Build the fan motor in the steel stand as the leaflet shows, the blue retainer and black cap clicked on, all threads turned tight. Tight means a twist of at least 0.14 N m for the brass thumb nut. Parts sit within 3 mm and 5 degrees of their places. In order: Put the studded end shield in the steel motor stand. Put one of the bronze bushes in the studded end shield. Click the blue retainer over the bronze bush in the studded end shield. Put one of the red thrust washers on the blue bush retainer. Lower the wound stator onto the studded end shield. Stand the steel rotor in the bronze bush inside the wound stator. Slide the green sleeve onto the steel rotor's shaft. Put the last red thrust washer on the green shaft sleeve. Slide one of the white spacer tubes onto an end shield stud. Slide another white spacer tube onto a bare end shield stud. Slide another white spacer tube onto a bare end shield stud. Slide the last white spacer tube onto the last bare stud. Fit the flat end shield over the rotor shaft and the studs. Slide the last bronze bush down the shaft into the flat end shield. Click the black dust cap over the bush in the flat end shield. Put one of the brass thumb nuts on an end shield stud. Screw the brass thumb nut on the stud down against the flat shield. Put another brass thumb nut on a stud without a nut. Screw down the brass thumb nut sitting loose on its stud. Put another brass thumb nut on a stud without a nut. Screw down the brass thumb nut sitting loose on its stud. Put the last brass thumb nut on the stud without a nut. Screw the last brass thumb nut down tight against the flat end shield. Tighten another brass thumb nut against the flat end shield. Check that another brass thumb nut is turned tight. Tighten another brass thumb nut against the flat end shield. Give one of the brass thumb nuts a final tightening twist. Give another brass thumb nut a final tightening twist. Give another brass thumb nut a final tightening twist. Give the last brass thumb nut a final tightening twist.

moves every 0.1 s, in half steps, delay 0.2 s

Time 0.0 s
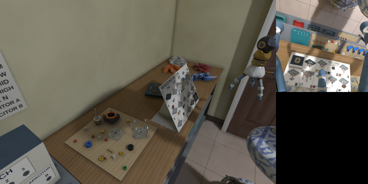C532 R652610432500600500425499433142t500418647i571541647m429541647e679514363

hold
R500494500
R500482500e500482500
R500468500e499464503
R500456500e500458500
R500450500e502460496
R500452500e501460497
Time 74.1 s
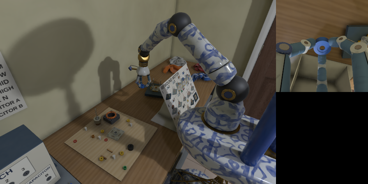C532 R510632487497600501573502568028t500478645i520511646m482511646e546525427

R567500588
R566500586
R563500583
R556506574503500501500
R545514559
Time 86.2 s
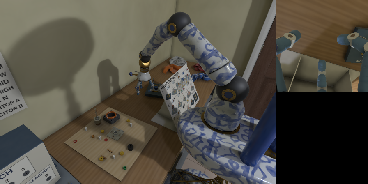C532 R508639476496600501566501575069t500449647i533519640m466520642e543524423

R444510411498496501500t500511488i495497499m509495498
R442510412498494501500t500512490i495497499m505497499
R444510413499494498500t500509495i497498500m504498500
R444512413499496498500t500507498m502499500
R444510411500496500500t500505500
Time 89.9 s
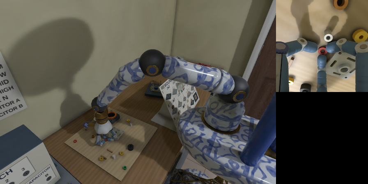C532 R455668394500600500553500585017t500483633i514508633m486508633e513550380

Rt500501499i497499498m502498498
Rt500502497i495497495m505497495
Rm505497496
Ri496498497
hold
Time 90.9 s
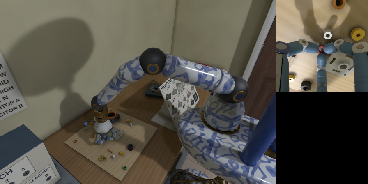C532 R455665394500600500553500585012t500485632i511506632m488507632e514548380

R516410522500504500500
R526410540501504502500
R538428559500506500500
R545448574500506500500
R550468582500504500500
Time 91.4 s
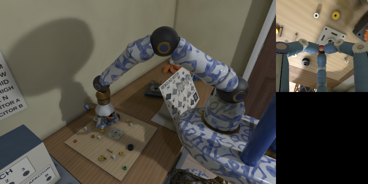C532 R459643399498600500555501583012t500485632i511506632m488507632e522531381

R556484587500504500500
R557494591502504499500
R556498589502504499500
R556500589500504500500
R556500589500504500500
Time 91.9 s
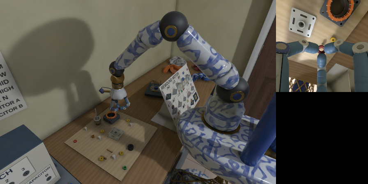C532 R473635422497600501559501581012t500485632i511506632m488507632e531521392

R556500589500506500500
R556500589500506500500
R556500589501504502500
R556500587503504501500
R556500587502504499500
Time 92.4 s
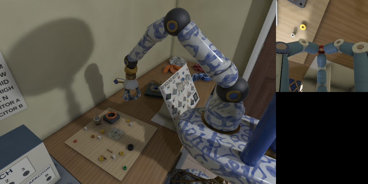C532 R490635449496600501563502578012t500485632i511506632m488507632e537519405

R556500589500504500500
R556500589501506502500
R556500587
R556498589501504502500
R557498591501506502500
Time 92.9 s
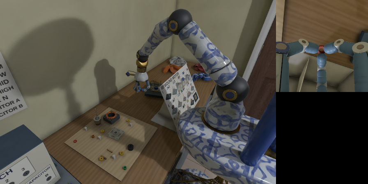C532 R504636472495600501566502575012t500485632i511506632m488507632e543521419

R556500589
R556500587503504501500
R556500587503506501500
R556500587501504502500
R556500587501504502500
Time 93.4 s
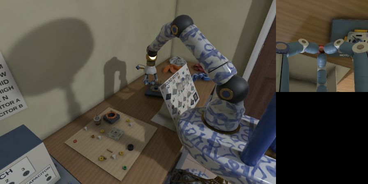C532 R521635499494600502569503572012t500485632i511506632m488507632e550528433

R555502583501506502500
R547508573
R538514559503502501500
R522524535503502501500
R509530514
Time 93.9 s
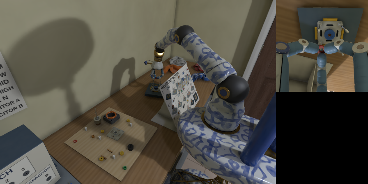C532 R536637521492600501572505569012t500485632i511506632m488507632e558540447

R501520502
hold
hold
hold
R503504503
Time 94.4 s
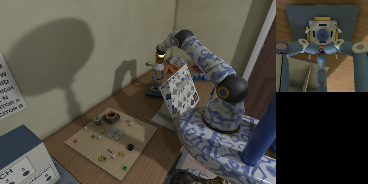C532 R538641525492600502573504569012t500485632i511506632m488507632e560546451

R506510506
R504522505
R501530502
R500536500
R500540500
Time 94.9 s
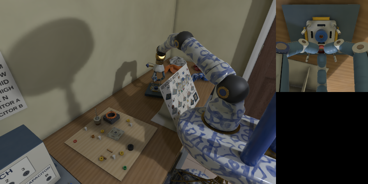C532 R538644526492600502573504569012t500485632i511506632m488507632e560548452

R500534500
R502524499
R502516499
R500512500
R500508500
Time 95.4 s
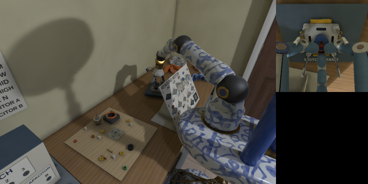C532 R538654526492600502573504569012t500485632i511506632m488507632e560553454

R500502500
hold
hold
R499504498
R499508498
R500514500
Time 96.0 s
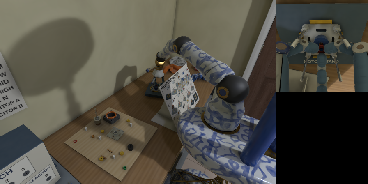C532 R538655526492600502573504569012t500485632i511506632m488507632e560554454

R500516500
R500514500
R500510500
hold
hold
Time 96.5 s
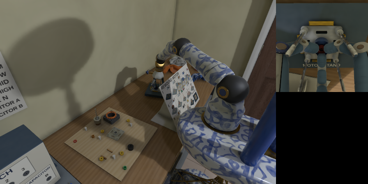C532 R538659525492600502573504569012t500485632i511506632m488507632e560556455

Rt500501499i496499497m503499498
Rt500501500i499500499m501500499
Rt500499500i501500500m499500500
Ri501501500m499501500
Rt500497500i502501501m498501501
Rt500497500i503502500m497502501
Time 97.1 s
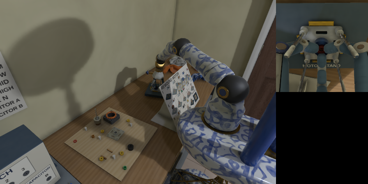C532 R538659525492600502573504569012t500484632i512506632m488506632e560557455

Rt500498500m496502501
Rm496502501
Rm496502501
Rm497502501
hold
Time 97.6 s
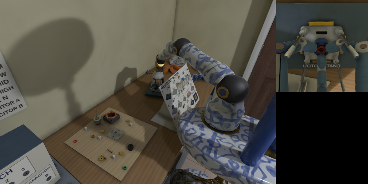C532 R538659525492600502573504569018t500481632i515508632m486508631e560557455

hold
R500484500
R500466500m499501501
R500450500i502501500
R500440500m501500500
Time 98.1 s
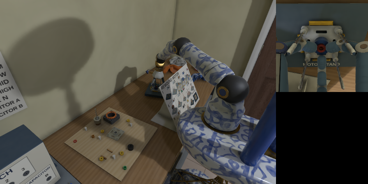C532 R538658525492600502573504569020t500481632i515508632m483509632e560556454

R502442499i501501500
R502450499
R500460500
R500470500
R500484500
